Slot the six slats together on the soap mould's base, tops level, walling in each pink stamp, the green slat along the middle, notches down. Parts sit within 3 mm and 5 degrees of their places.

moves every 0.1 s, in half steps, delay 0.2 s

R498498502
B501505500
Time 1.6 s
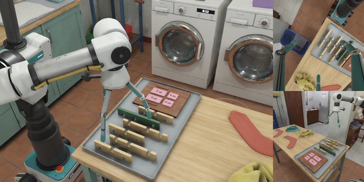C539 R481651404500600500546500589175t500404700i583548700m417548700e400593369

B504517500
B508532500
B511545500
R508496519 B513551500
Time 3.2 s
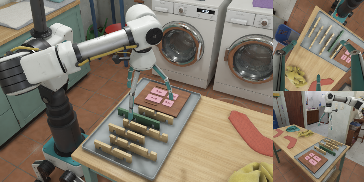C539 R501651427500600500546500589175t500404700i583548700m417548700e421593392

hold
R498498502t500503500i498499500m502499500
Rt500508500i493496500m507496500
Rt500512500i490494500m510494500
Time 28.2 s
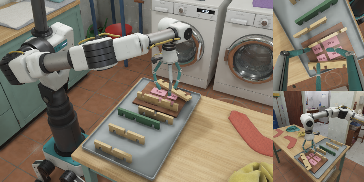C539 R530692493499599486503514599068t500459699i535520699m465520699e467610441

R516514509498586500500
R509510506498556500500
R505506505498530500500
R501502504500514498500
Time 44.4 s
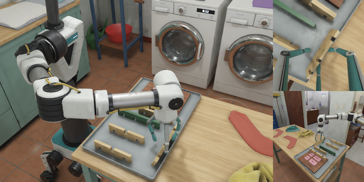C539 R520706424500600500587500452068t500460700i535521699m465521699e435626400

R497496503
R497496503
R497496503
R495496505
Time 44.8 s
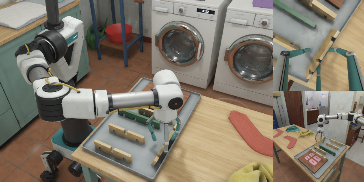C539 R520706425500600500587500452068t500460700i535521699m465521699e434626400

Re498494500
R497496505
R497494503
R497496503
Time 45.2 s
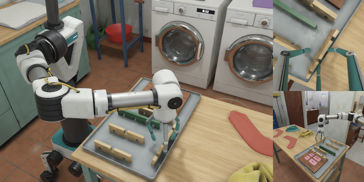C539 R520706425500600500587500452068t500460700i535521699m465521699e434626400

R497496503
hold
hold
hold
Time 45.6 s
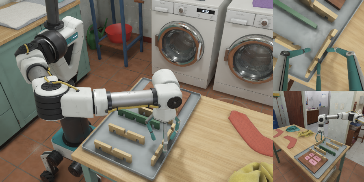C539 R519705425500600500587500452068t500460700i535521699m465521699e434624400

hold
R498498502
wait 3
R500496502
R502492502
R504480501
R502468502t500503500i498499501m502498501
R500456502t500509500i493496501m507496501
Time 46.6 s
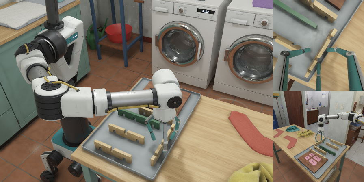C539 R519705425500600500587500452068t500460700i535521699m465521699e434624400

R498454502t500512500i490494500m510494500
R500464502t500513500i490493500m511494500
Rt500501500i494496500m506497500
R502490502t500508498i490494498m510494498
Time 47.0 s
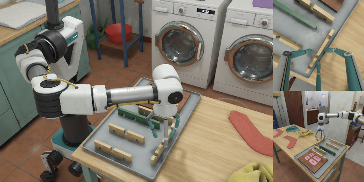C539 R520700425500600500587500452056t500466700i530518700m470518700e434622401

Rt500503500i498499500m502498500
R502496500t500504500i497499500m502498500
Rt500505499i491495498m509495498
R502498500t500515495i479488493m521488493
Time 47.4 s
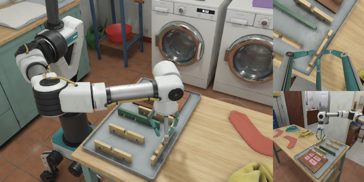C539 R520697425500600500587500452030t500478699i518510699m482511699e434621401

R502496500t500500501i502501501m498501501
hold
R500498502
hold
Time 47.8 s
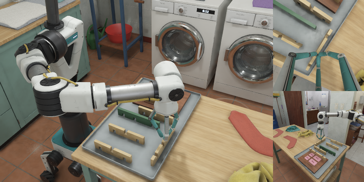C539 R521697424500600500587500452006t500487697i507504696m494503696e434621401

hold
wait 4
R499502504500502500500
R499508506
R499520506
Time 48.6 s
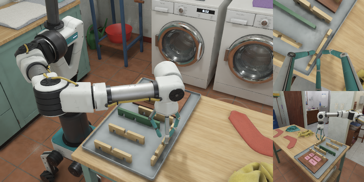C539 R521697424500600500587500452029t500479700i518510700m482510700e434621401

R501530504
R500538502
R500540502
R498538502
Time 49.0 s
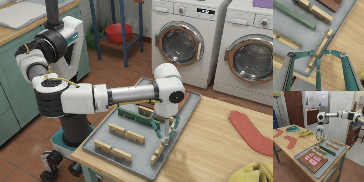C539 R521700425500600500587500451029t500479700i518510700m482510700e435623401

R498532502
R498520502
R498512502t500504500i497499500m503499500
Rt500506500i495498500m505498500
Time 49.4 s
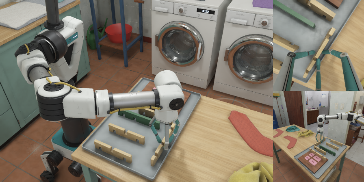C539 R521707424500600500587500451029t500479700i518510700m482510700e435626401

Rt500506500i495497500m505497500
Rt500506500i496497500m505497500
Rt500500499i496497500m505497500
Ri499499500m505497500
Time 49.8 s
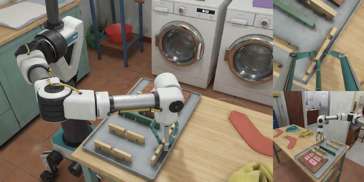C539 R521709424500600500587500451019t500485700i514509700m486508700e435627401

Rm505496499
Rm505496499
Rt500500501m505496499
Rt500502500i497498499m503498499
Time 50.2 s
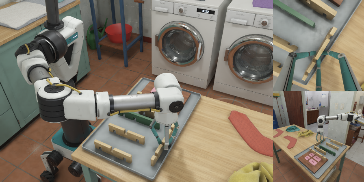C539 R521709424500600500587500451015t500484699i512507700m491506700e435627401

Rt500507498i492495497m505495497
hold
Rt500508498m504495498
Rt500507498i499497500
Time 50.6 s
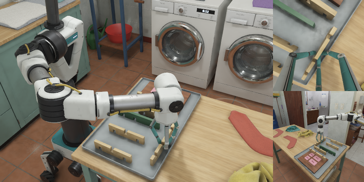C539 R521709424500600500587500451010t500483700i509506699m494505699e435627401

R498494502m503494499
R498484502i499496499m503493498
R498468502
R499444504
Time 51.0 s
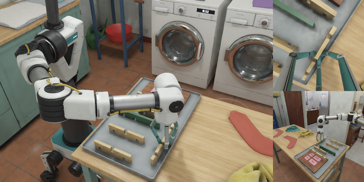C539 R521709424500600500587500451008t500484700i507505699m495505699e435627401

R499426504500502500500
R500418510500510500500i500496500m501493499e499466506
R500422518500524500500e502460510
R504442538500552500500
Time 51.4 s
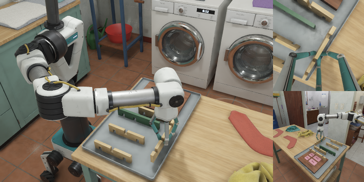C539 R521702425500600500587500451008t500484700i507505698m495505699e435624401

R505462554498578498500
R507480572498602498500
R507490582496618499500
R508494588496628499500
